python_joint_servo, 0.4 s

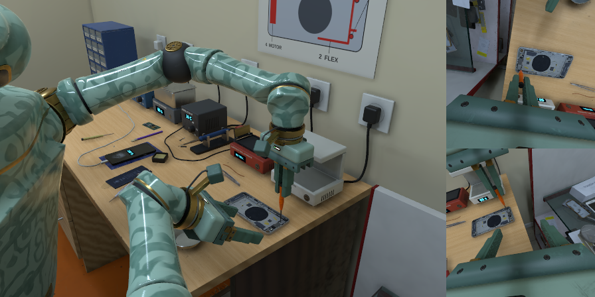R joints 100 20 -89 123 56 -95 -72, 555 43 83, 73 38 -56, 46 -89 1, 80. L joints 128 21 -111 70 -100 100 -131, 649 146 91, 0 0 -100, -57 82 0, 10. Torso joints 143. Base. Camera 520 -506 529, 0 89 -46, 100 -1 -2
right.servo_j([1.750, 0.357, -1.560, 2.148, 0.974, -1.653, -1.265])
right.gripper.move(0.080)
left.servo_j([2.230, 0.368, -1.943, 1.229, -1.737, 1.743, -2.286])
left.gripper.move(0.010)
torso.move(0.143)
base.move(0.000, 0.000, 0.000)

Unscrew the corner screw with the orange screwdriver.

right.servo_j([1.750, 0.357, -1.560, 2.146, 0.974, -1.651, -1.266])
left.servo_j([2.208, 0.380, -1.908, 1.237, -1.775, 1.762, -1.427])
left.gripper.move(0.000)
